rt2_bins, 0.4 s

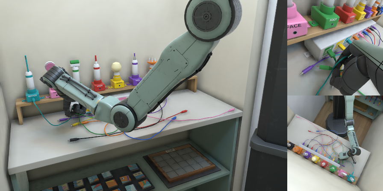R 729 -74 42, 25 4 -97, -10 -99 -7, 0, tips 23 53 126, 26 65 128, 8 53 77, -14 51 69. Base. Camera -130 632 533, 52 -78 -35, -84 -55 -2

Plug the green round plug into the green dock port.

0 130 127 136 128 128 128 255 126 120 135 126 136 134 128 129 126 128 129 126 128 128 128
